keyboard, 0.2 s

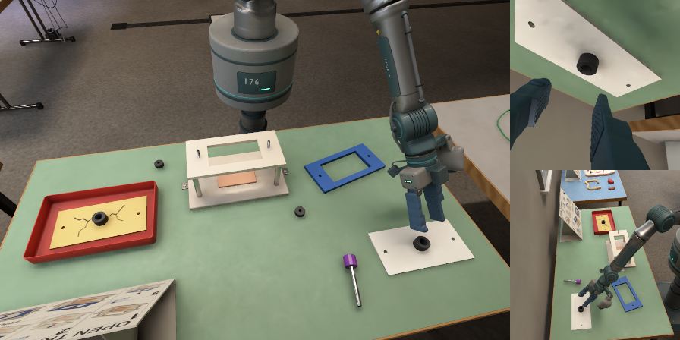R 456 596 345, 36 74 -57, 85 0 53, 54. Base. Camera 695, 1 77 64, 100 -1 0

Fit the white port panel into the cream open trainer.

> d9 f29 s18 k1 l1
